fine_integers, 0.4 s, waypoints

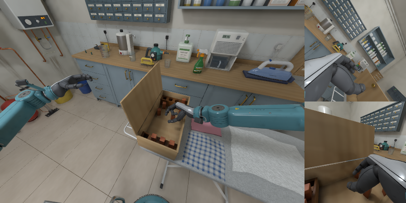R 475 -42 979, -11 64 -76, 90 39 20, 14, tips 15 26 124, 16 68 125, 6 44 74. L 509 356 1147, -3 -99 13, -100 3 0, 47, tips 15 -16 124, 21 -78 126, 4 -78 125. Base. Head 6 43. Camera 141 8 1397, 73 7 -68, 10 -99 0
47505,-4232,97932,-13381,-22115,-7275,1442,1535,2618,12431,1554,6765,12508,613,4354,7429,50913,35615,114734,10943,-11263,12490,4667,1547,-1597,12410,2096,-7775,12552,418,-7752,12535,0,0,0,1007,7516

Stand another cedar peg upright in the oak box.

50418,-6470,98126,-19027,-20790,-4669,1436,1467,2684,12433,1544,6733,12501,608,4367,7453,50914,35631,114758,10944,-11263,12489,4654,1553,-1562,12409,2092,-7836,12507,422,-7745,12539,-7,-23,-3,1003,7517
